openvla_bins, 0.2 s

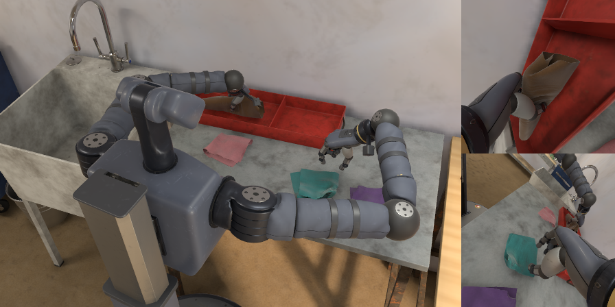R 308 30 1443, -4 70 71, -92 -30 25, 26, tips 15 18 125, 15 75 126, 7 43 74, -10 40 66, -21 39 59. L 13 -177 1796, -33 56 76, -56 53 -64, 12, tips 19 -34 124, 20 -60 125, 4 -63 125, -12 -58 122, -27 -68 109. Base. Camera 1141, -6 -73 -68

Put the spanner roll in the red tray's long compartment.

128 128 128 128 128 128 69 128 128 128 128 128 128 128 128 128 128 128 128 128 128 128 131 126 134 125 125 134 0 128 128 128 128 128 128 128 128 128 128 128 128 128 128 128 128 128 128
